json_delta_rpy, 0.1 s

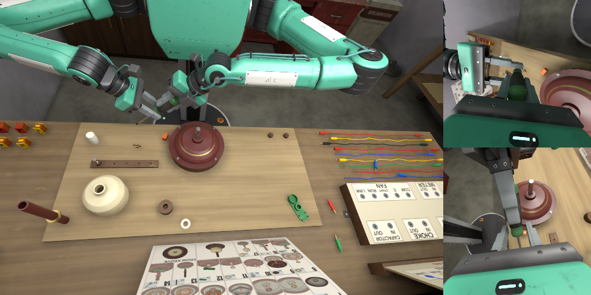R 413 -130 163, 0 67 -74, 100 1 1, 39. L 412 -101 189, 1 -71 -70, -1 70 -71, 29. Base. Camera 848 -26 694, -49 16 -86, 6 99 15

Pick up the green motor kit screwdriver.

{"right": {"grip": 0.40}, "left": {"position": {"x": 0.4, "y": -0.1, "z": 0.1}, "grip": 0.00}}
